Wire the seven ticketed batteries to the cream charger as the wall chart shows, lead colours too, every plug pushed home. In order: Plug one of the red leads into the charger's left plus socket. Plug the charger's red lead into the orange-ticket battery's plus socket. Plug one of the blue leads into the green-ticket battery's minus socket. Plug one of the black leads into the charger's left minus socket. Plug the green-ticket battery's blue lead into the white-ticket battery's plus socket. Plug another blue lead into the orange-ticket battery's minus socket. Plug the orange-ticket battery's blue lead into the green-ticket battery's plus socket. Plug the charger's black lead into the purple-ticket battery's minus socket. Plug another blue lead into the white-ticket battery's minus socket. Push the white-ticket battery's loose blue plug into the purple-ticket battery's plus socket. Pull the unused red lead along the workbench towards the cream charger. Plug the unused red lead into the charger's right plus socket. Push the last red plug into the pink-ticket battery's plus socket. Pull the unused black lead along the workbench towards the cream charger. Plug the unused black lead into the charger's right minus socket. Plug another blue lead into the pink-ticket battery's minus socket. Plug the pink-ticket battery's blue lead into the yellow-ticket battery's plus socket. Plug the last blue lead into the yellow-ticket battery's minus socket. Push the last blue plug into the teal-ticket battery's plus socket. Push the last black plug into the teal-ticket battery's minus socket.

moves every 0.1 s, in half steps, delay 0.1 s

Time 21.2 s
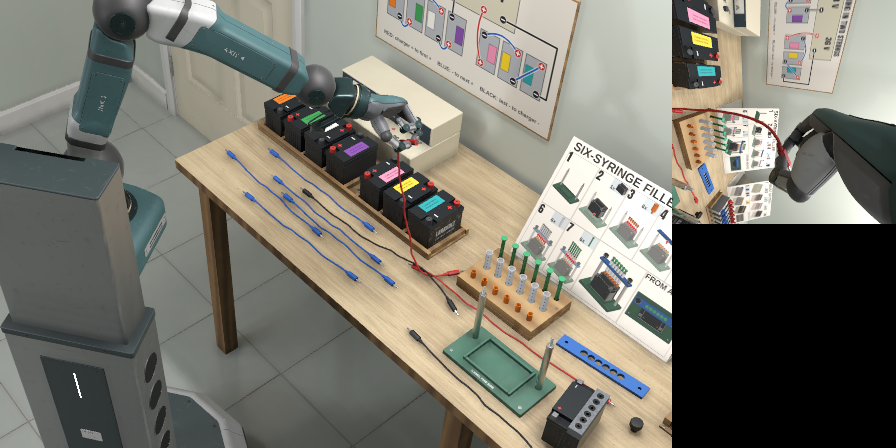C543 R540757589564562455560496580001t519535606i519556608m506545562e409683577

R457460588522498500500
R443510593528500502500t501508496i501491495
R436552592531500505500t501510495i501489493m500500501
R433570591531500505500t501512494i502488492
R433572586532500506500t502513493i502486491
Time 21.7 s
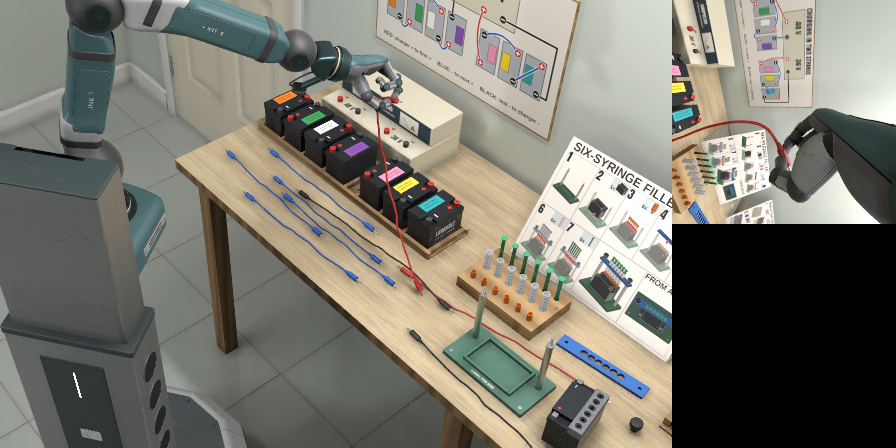C543 R529751609564571470558481579000t518535606i520556608m506545562e400681578

R434574584533500508500t503515492i500485490
R435574581533498508500t503516491i502483489
R438574578531498509500t503516491i504484489
R441574574532496511500
R442576569533496513500
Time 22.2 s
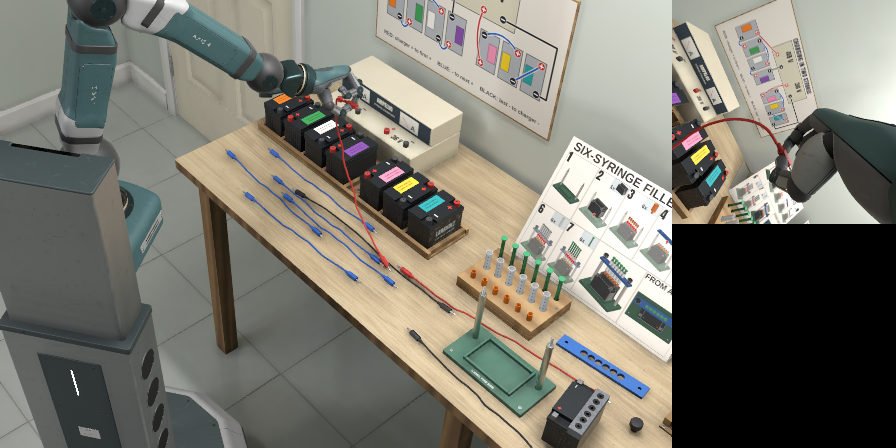C543 R511771632558581494560462571000t518535605i519555608m506545563e402682582

R443576566534496514500
R440574568532494515500
R437572571529494514500
R436572574530494516500
R436574574529494517500
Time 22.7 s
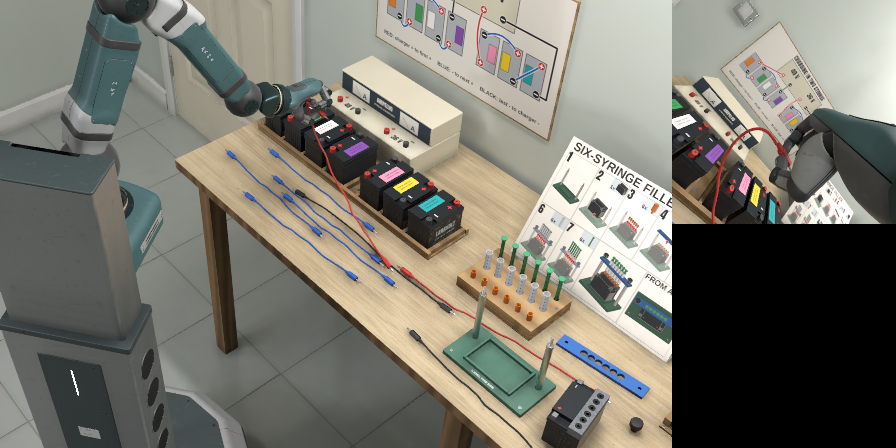C543 R494791653547586520564451560000t518535605i519555608m506545563e412686593

R440574572529494517500
R441574569529494519500
R441574571529494522500
R441574574527494522500
R445572578528494524500
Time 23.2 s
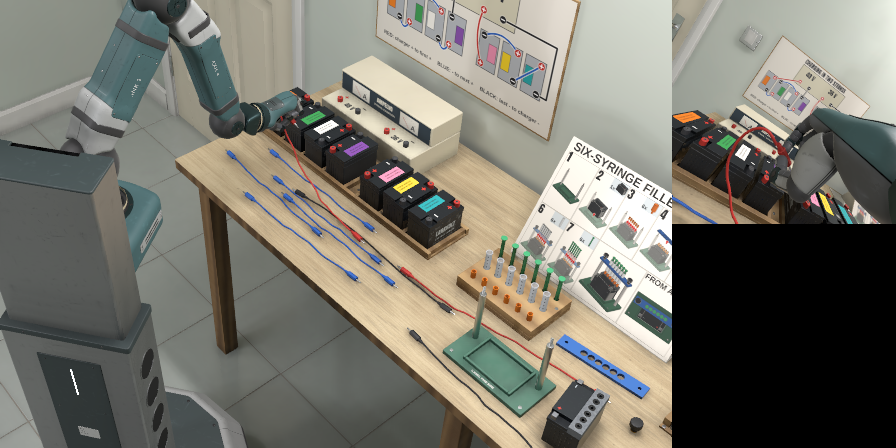C543 R477812675529584545570449550000t519535605i519555608m506545563e423699612

R458568581531496527500
R491552591534504532500
R528530598536510538500
R560506591536516538500
R583488582536518536500
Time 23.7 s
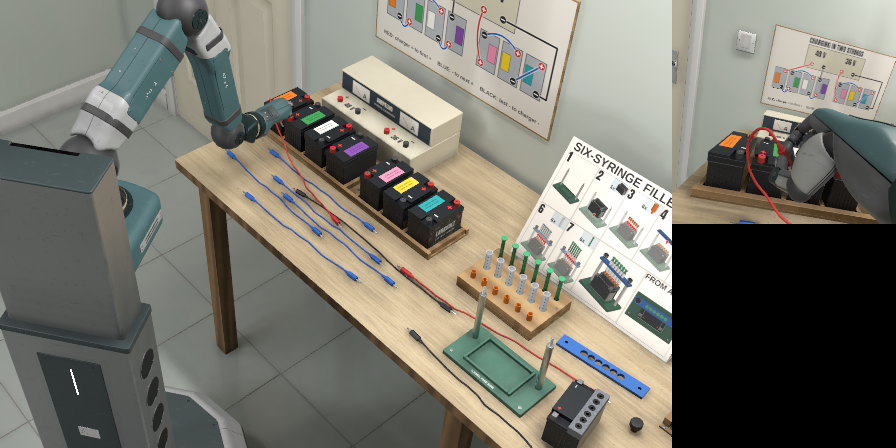C543 R470827701507572569585459534000t519535605i519555608m506545563e428717631

R594482577535520534500
R595482576532518533500
R595490576528516531500
R592502573525514523500
R576518563516508514500
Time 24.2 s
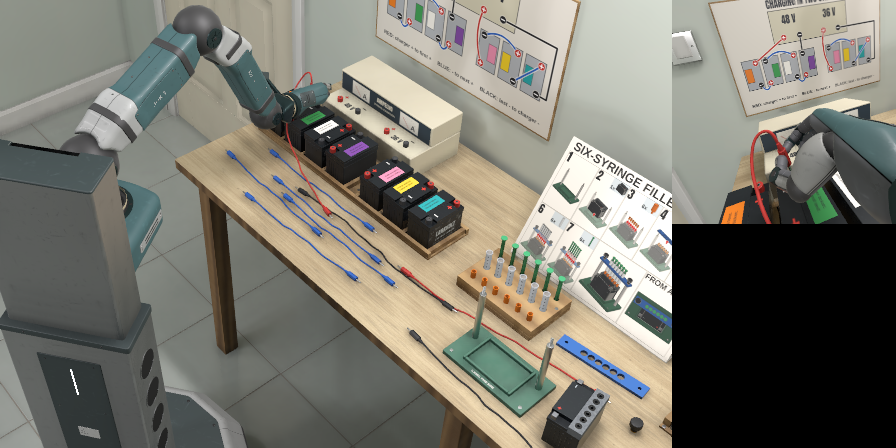C543 R491824726500549587598483510000t519535605i519555608m506545563e433731636

R558528549507504505500
R544526534503502501500
R536522523
R524512508
R512502496
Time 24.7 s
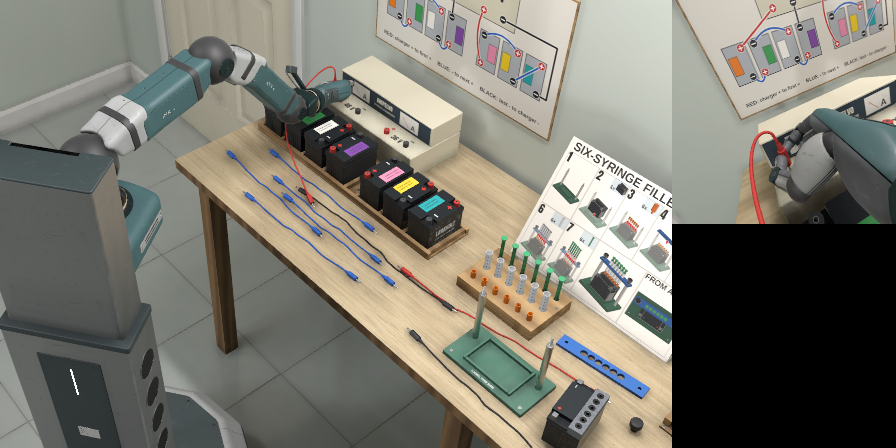C543 R504830742499542591599490505000t519535605i519555608m506545563e437751640

Rt502515492i503485490
Rt502511495i502489494m500501499
Rt501507497i501492496
Rm500500499
R504498494t502507497i500491495
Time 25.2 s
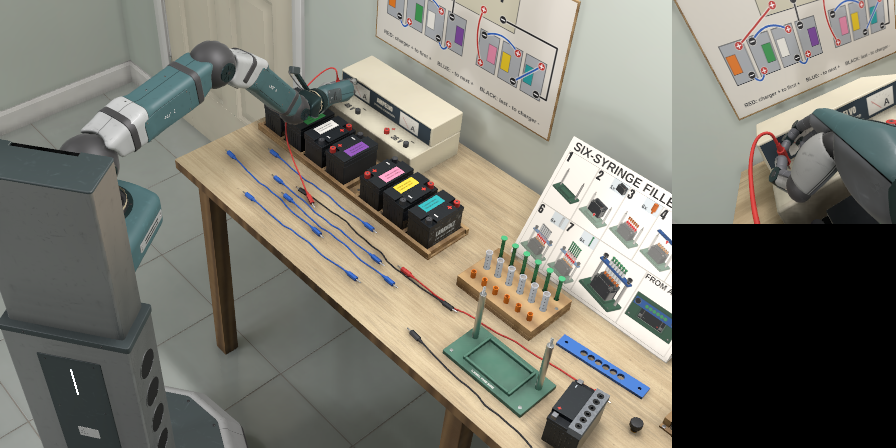C543 R505831742500542591599490505001t518535606i521555608m506546562e438752640

R505498491i502492495
R504498489
R504498489
R503498492500500500500
R502500495
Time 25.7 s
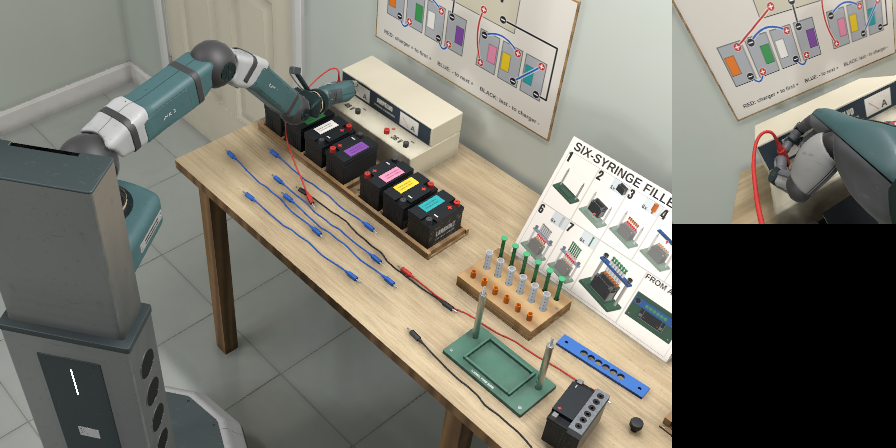C543 R506830741500543590599490504001t519534606i519556608m506545562e438751640

hold
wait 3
R504506494495500503500
R506512490488500504500
R506510490
R503506492
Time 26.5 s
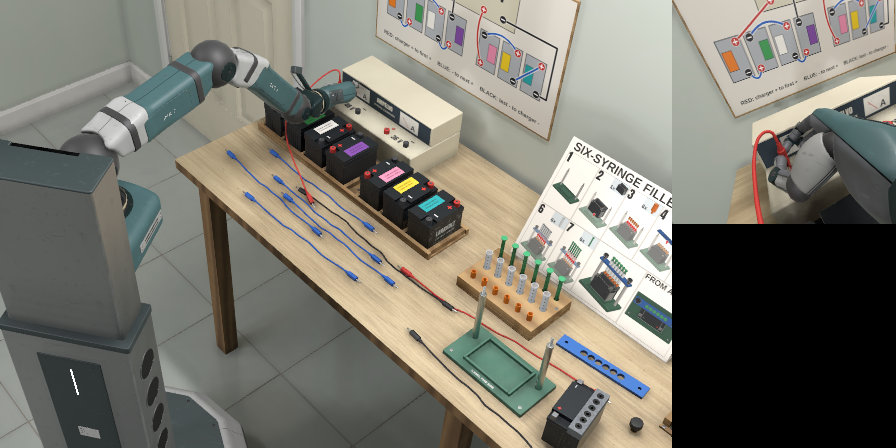C543 R507832740500546589600492505001t519534606i519556608m506545562e438751640

R502506495498500501500
R500506496
R500508496
R502508495
Rt501508496i501491494m500500501
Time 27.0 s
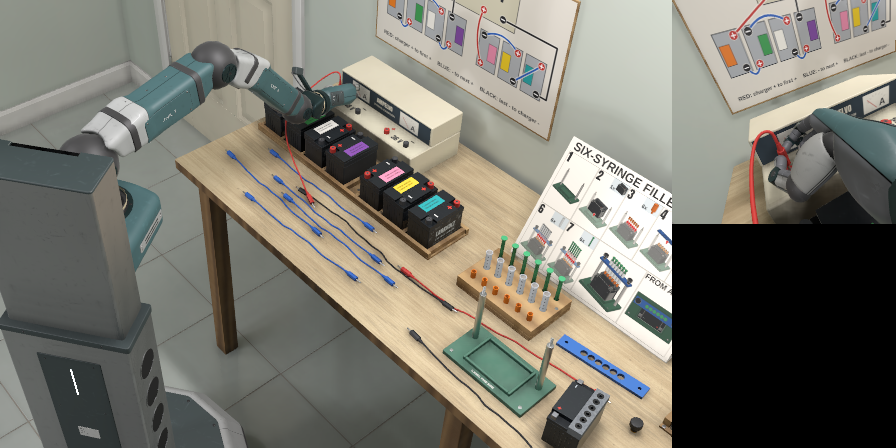C543 R507834740499548588600492505001t519535606i519556608m506545562e438752640

Rt501510495i501489493
R499504494t501512494i502488493
Rt502513493i502486491
Rt501515492i498485489
Rt502516491i501483488
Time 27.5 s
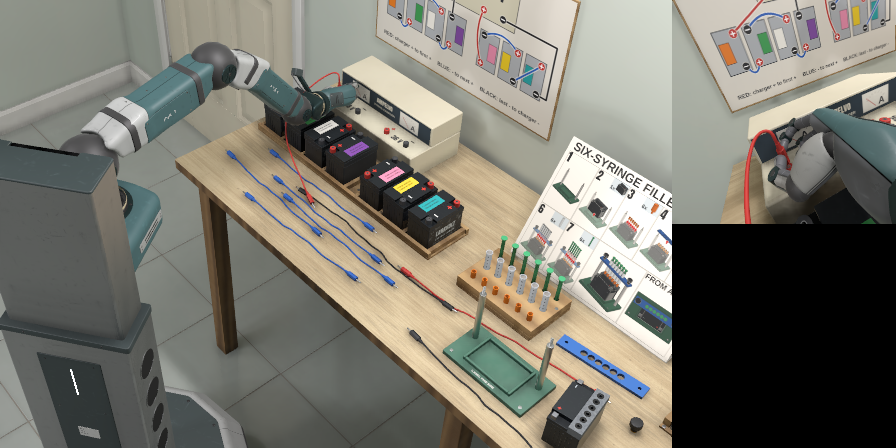C543 R507834740499548588600492505000t519535605i522555608m506545563e438752640

Ri503484489
hold
R500506496499498498500
R500510496498498492500
R497514495497496490500
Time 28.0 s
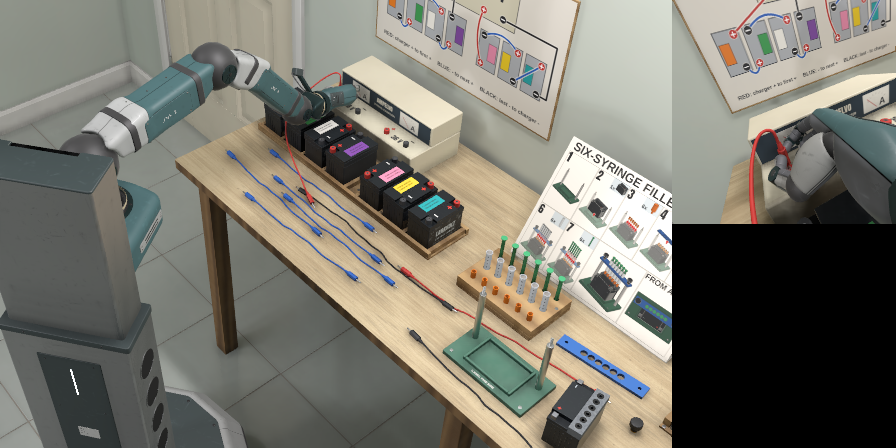C543 R507834740499548588599491505000t520535605i519555608m506545563e438753640

R497516495498498492500
R499518494500498496500
R499522494500498496500
R499528494
R496532493499500498500
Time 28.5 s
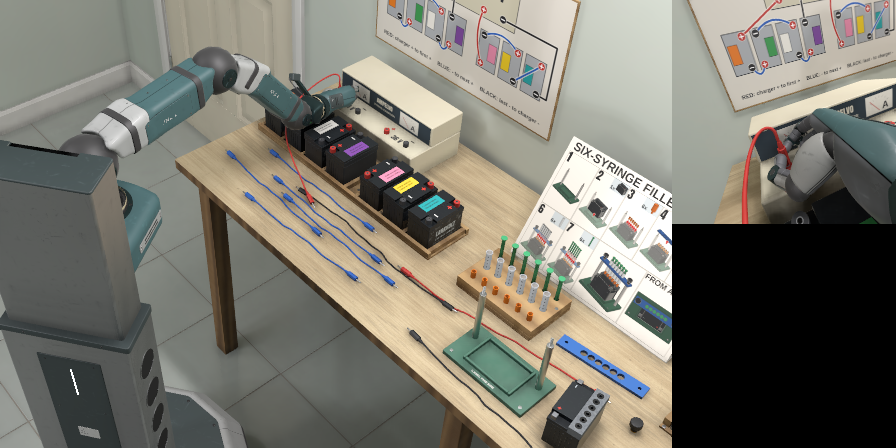C543 R507836740501548588598484508000t521535605i519555607m506545563e439756640

R496534493t499515493
hold
R496526493
hold
hold
R499512494t498508496i501490495
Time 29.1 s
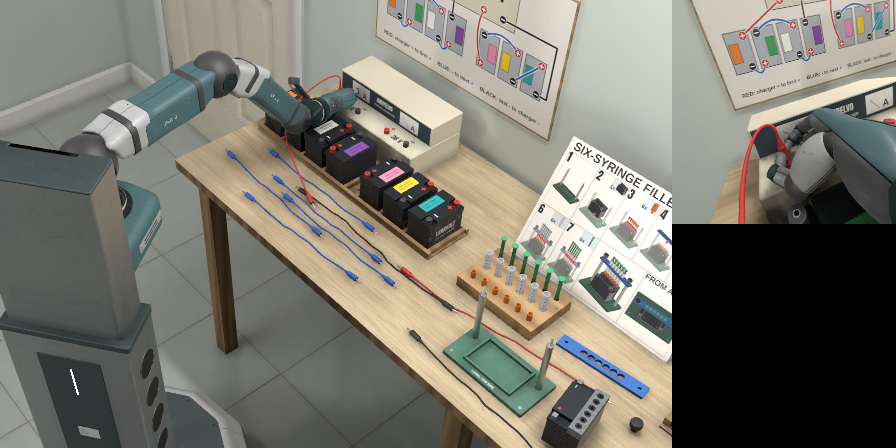C543 R507837740502548588598482508000t522536604i519556607m506545563e439758640

R500500496500500500500t500501500i500498500
R500500496t500498500i500501500
R500500496t501496502i500503500
Rt500494500i500508499m500499502
R501498493t497492501i499509499m500499506
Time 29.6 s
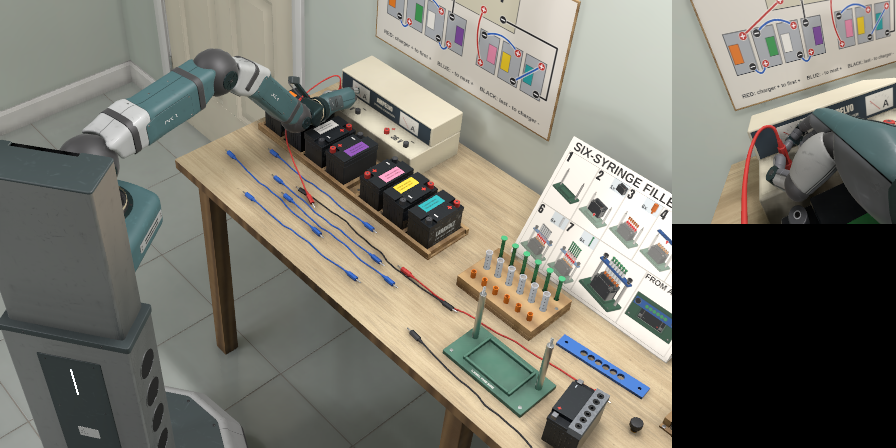C543 R507837740502548588598482508004t522533605i519559608m506545563e439757640

R502488472500502500500t497496501m500498507
R501474448500504500500t497499501i499502500m500499507
R497460421499506498500m500500506
R492456403495506498500
R484466392479504497500t499500500
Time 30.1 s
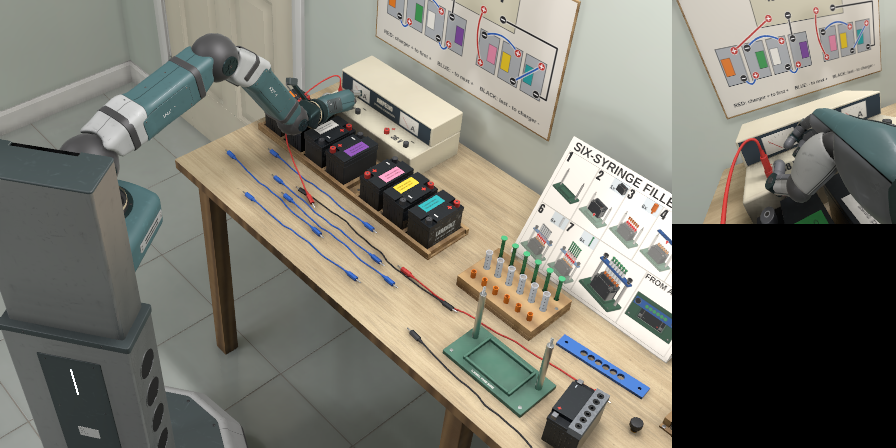C543 R507831728505549587598482504011t518528606i517566607m506543572e440746637

R476480389462498496500
R473490386454494496500
R470498385450492498500m500500501
R470508385453490499500
R472518389456490502500
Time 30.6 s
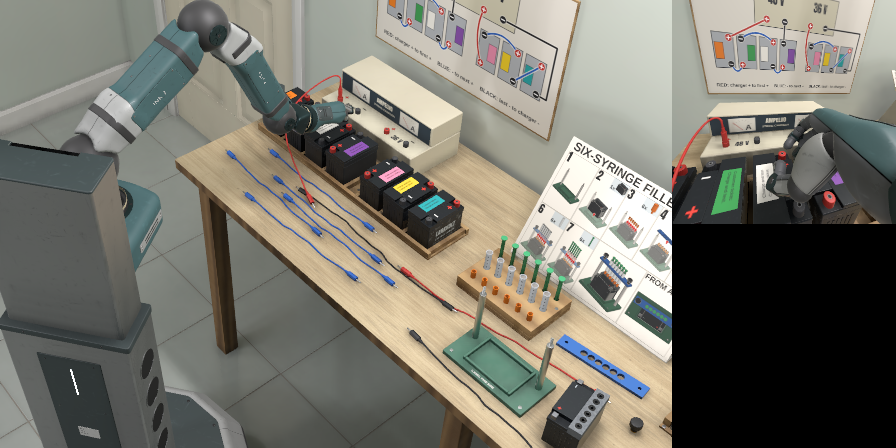C543 R500828697506577564597481514012t517528606i517566607m506544574e437720625

R475532390460490504500
R476544392464490504500
R476552393469492504500
R479558394470492506500
R483564406474492506500
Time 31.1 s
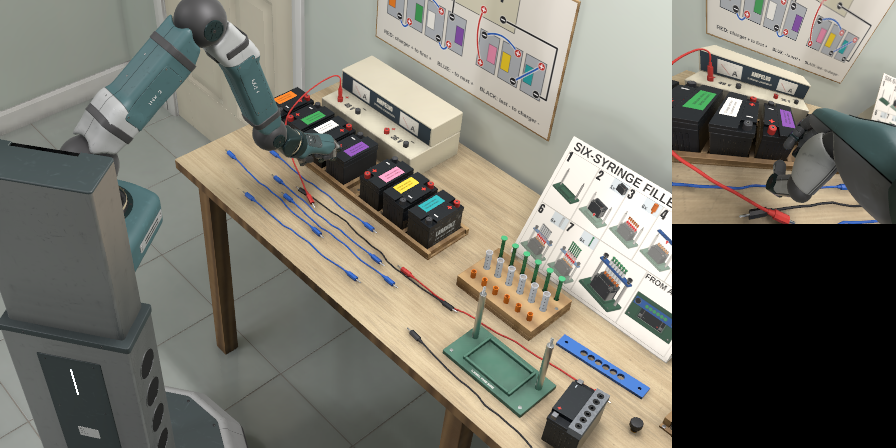C543 R492839668500594535596490527012t517528606i517566607m506544574e438712616

R486566422480494505500
R493562450487496504500
R502550477
R505528488
hold
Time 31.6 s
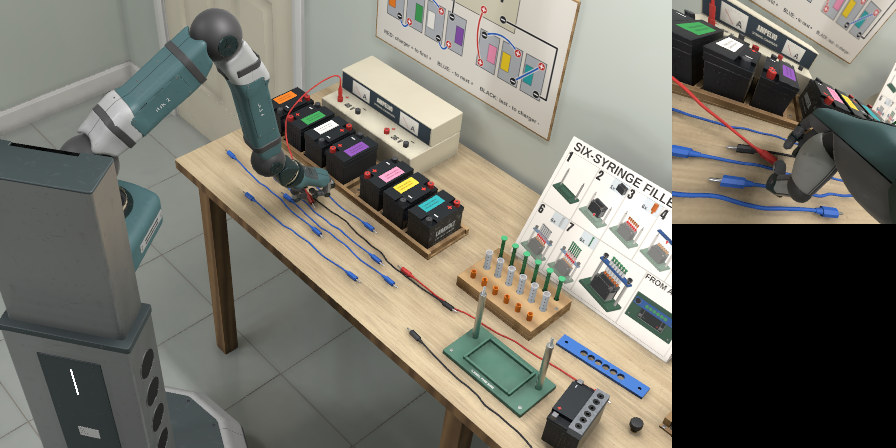C543 R489855655495597522595497532012t517528606i517566607m506544574e445719615

R502500490
hold
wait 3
R505500491
hold
R503502492
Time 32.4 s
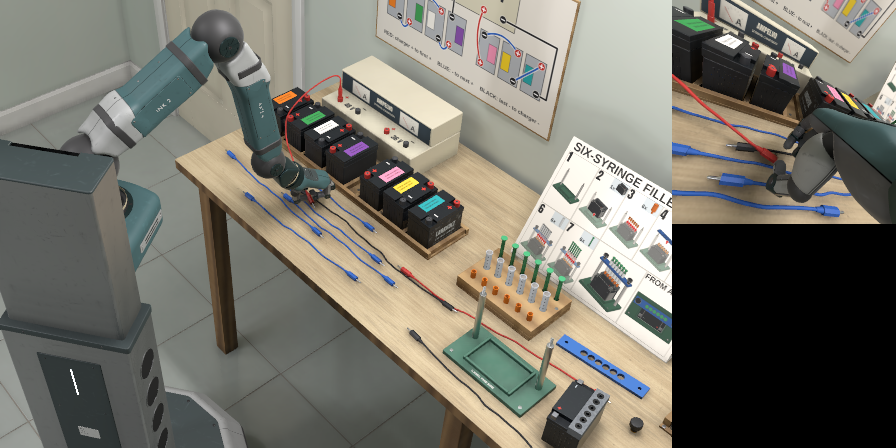C543 R490855654496598522595497531012t517528606i517566607m506544574e445720615

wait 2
R503500492t500501500
Rt500503499i500497499m500500498
Rt500501500i500499500m499500500
Rt500502499i500498499m500500499
Rt500501501i500498501m500500501
Rt500501500i500499500
Rt500503499i500497499m500500498
Rt500499500i500499500m500500501
R502504499497494499500t500501500i500498500m500500499
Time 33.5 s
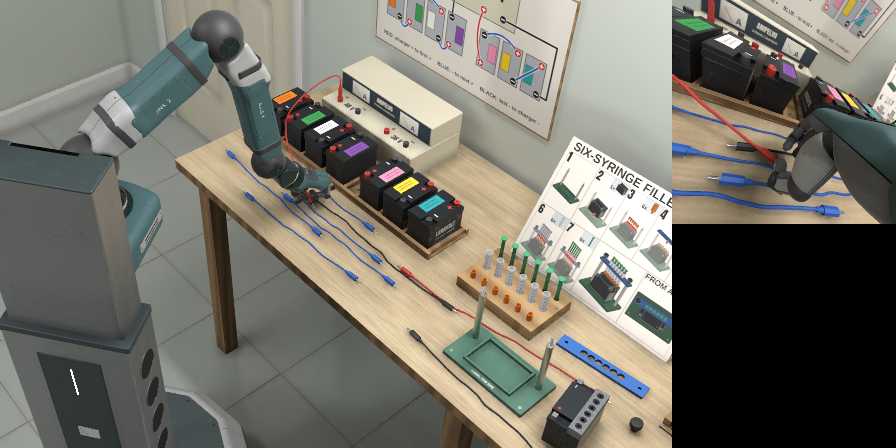C543 R490855654496598522595497531007t517532606i518563607m506543574e445720615

R497512513492484497500t500499501i500500501m500500501
R496520515491482495500t500503499i500498499m500500499
R498526510494488496500t500500501i500500501m500500501
R499524503497494499500t500504501i500496501
Ri500496501
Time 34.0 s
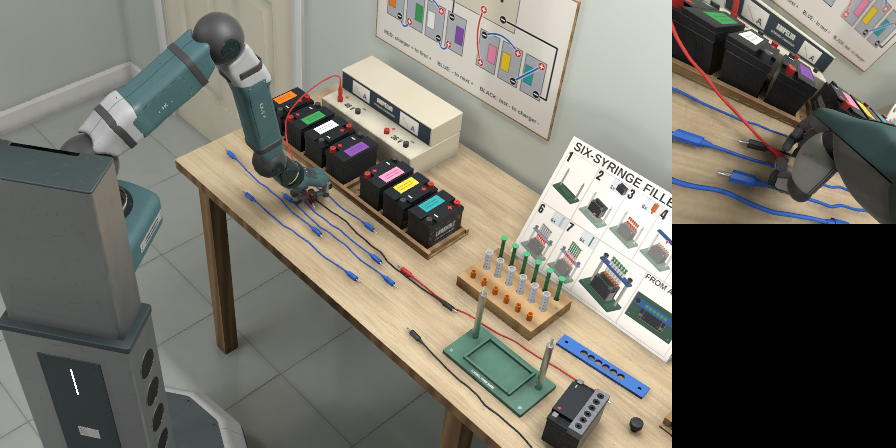C543 R489859658496599516591497541005t517533606i518562607m506543573e445724618

Rt500504500i501495500
Rt500498500i501494500
Rt500500499i500498499
R503504492t501503498i501496497m500500498
Rt501507497i501494496m500500497
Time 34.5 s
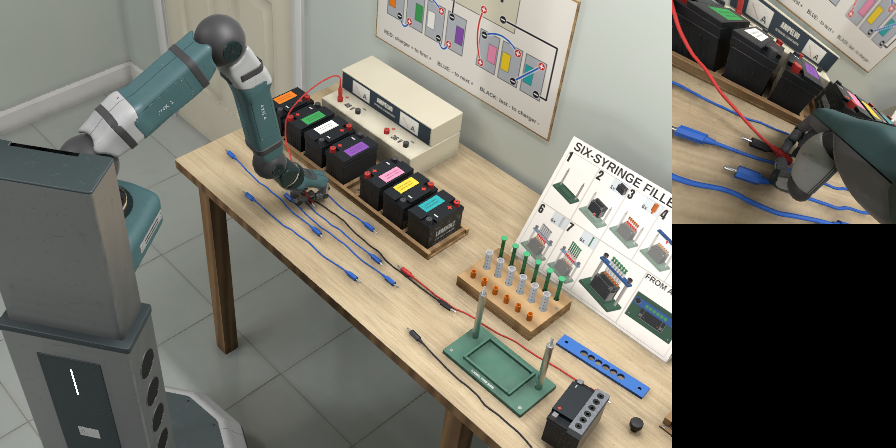C543 R488860659496599515591497542002t517533606i519557609m506543574e446725619

Rm500500497
Rm500500497
Rm500500497
Rm500500497
Rm500500497
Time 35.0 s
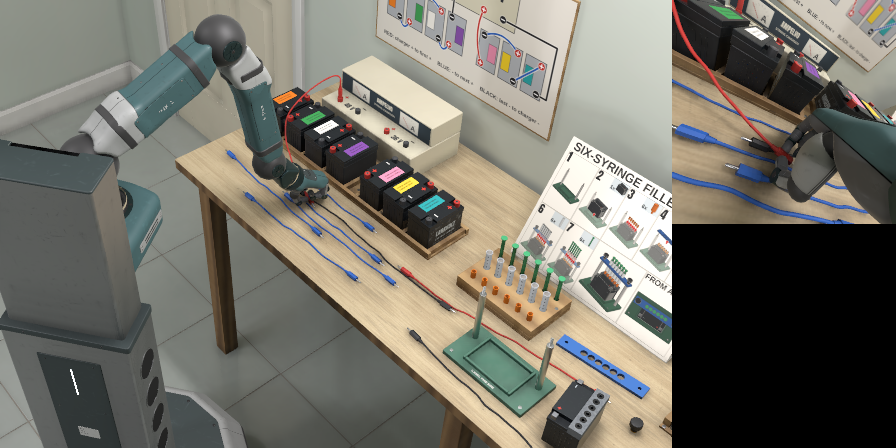C543 R488860658496599515591497542000t518535606i519557607m507543570e446725619

hold
Rm500500497
R504502494496492497500
R504504494488480493500m500500497
R504504494478466486500
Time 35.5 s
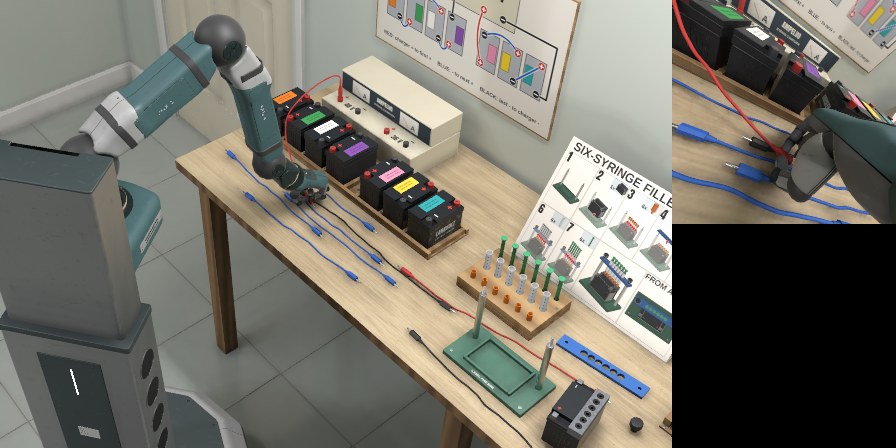C543 R488860658497599514590497544000t518535606i519557607m507543565e446725619

R502504495473456482500
R502506495470448475500m500501499
R502508495467440469500
R499508494468440462500
R498510492472442458500
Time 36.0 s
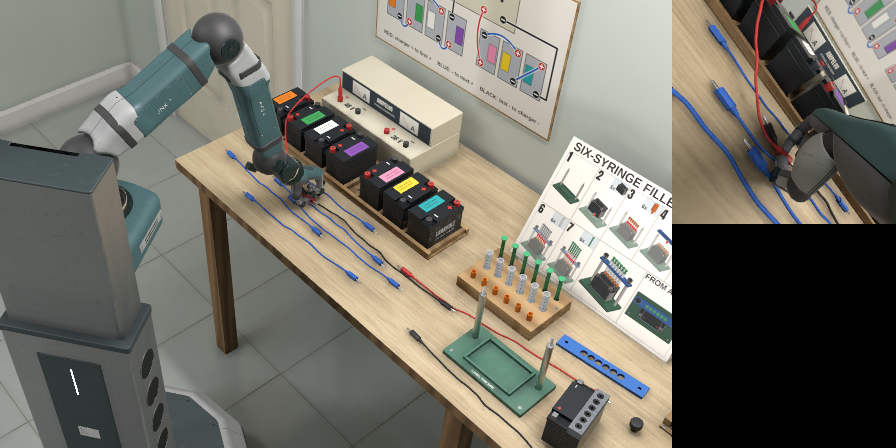C543 R489860658517598491562497578000t518535605i519557607m507544563e444724620

R500510491477448453500
R500510491481454453500
R500510491485462456500
R500510491490470458500
R503510492493478463500
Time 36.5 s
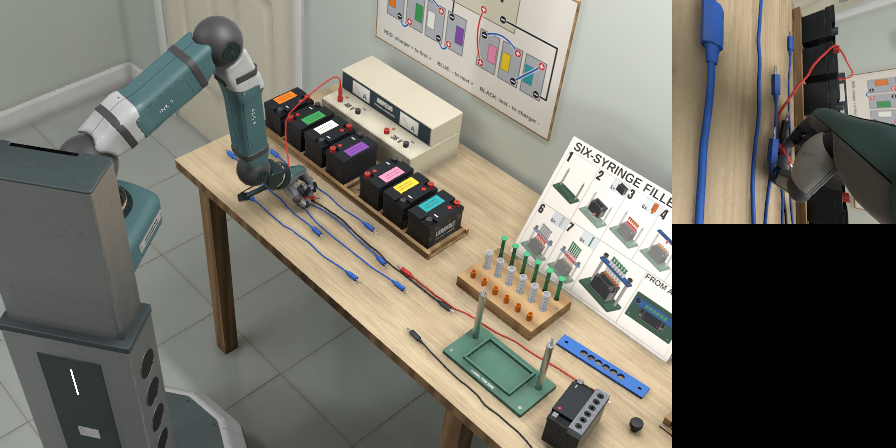C543 R490860658560579489520498598000t518536604i518558607m507544563e444729624

R503512492496484469500
R503510492498488479500
R503510492497494490500
hold
hold
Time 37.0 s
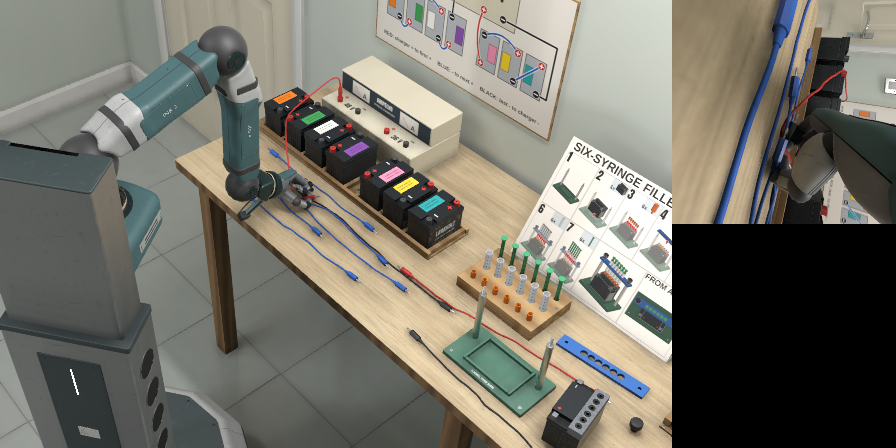C543 R491859658578562496507498600000t517536604i518558607m507544563e446735626

hold
hold
hold
hold
hold
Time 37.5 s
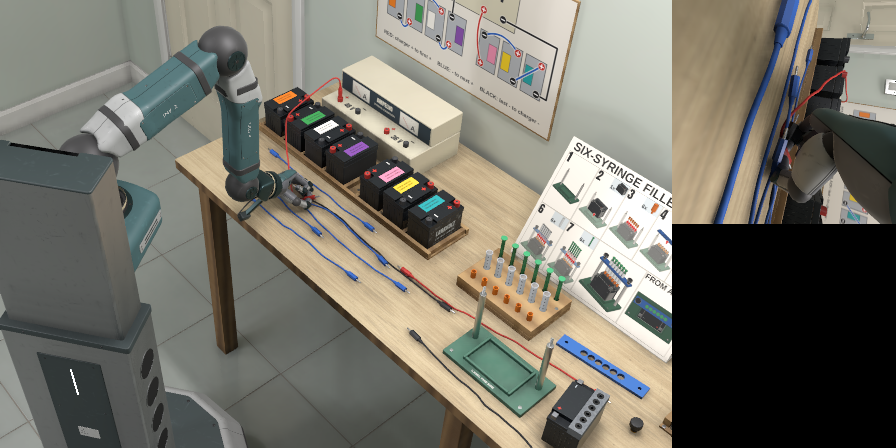C543 R491859658578562496506498600000t517536604i518558607m507544563e446735626

hold
hold
hold
Rt501506499i501492497
R505506491t502511495i503487493m500500501
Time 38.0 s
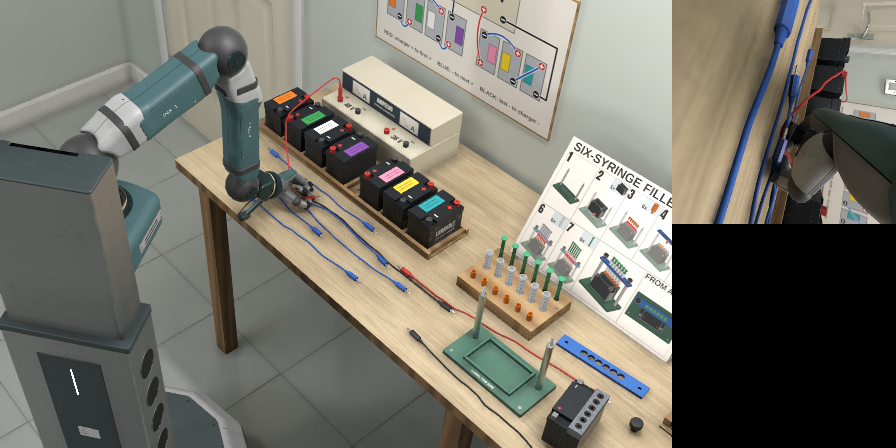C543 R491859658578562496506498600000t517536604i518558607m507544563e446735626

R505484491t503516492i504483490
R504460494m500501500
R504446494500500500500
R501450493
R503470492
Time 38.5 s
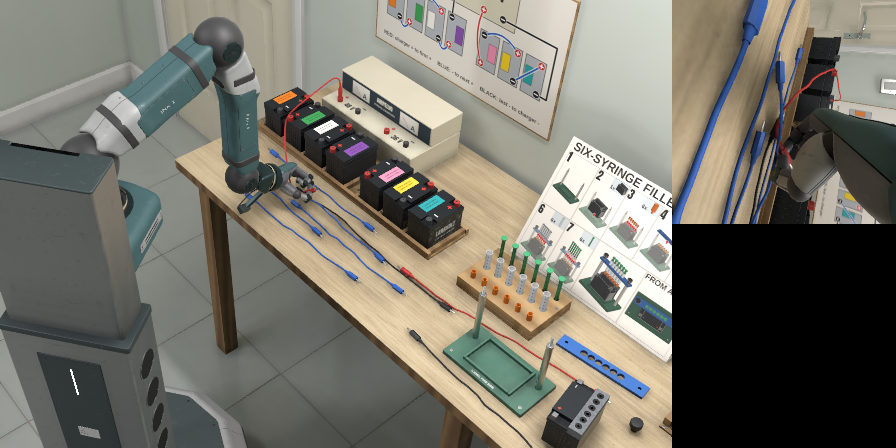C543 R491852658578562496506498600000t518536605i519557607m507545563e443728624

R504490494
hold
hold
hold
hold
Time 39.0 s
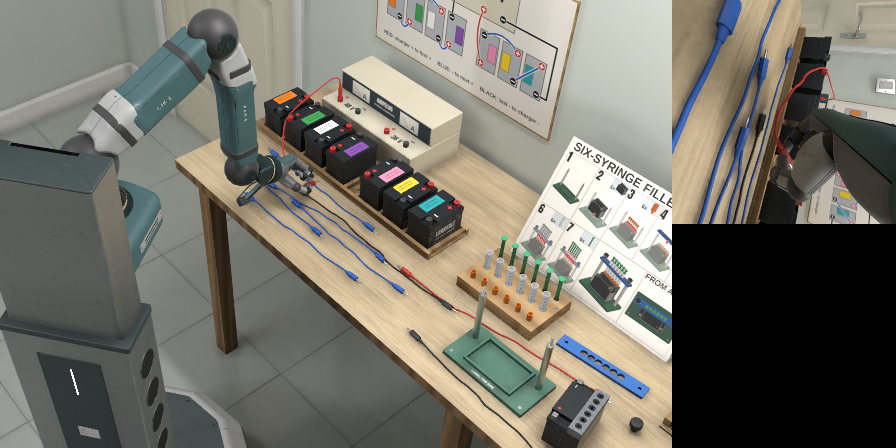C543 R491848658578562496506499600000t518536605i519557607m507545563e442724623

R502502495
hold
R502502495
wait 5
R504496494501500502500
R504474494504504504500
R503446496513508509500
R503416505526516516500
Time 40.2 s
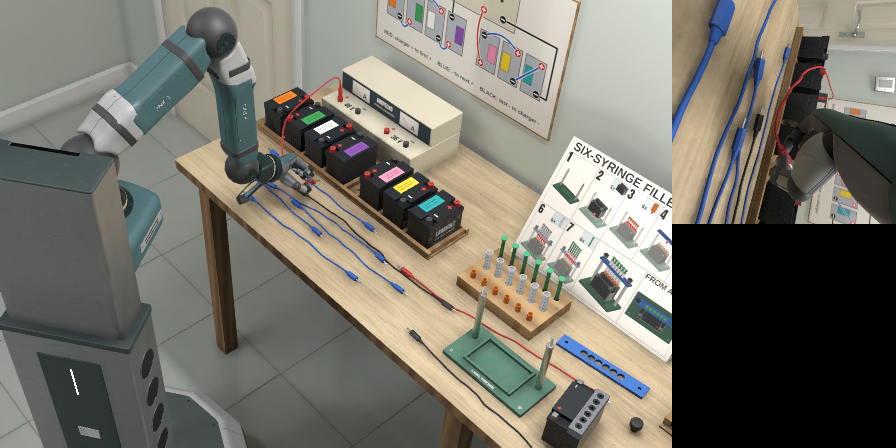C543 R491845659577564496508497600000t518536605i519557607m507545563e441722622

R503396519537522526500
R502388530544524530500
R502386535545524532500
R503386538545524533500
R503388538547524532500
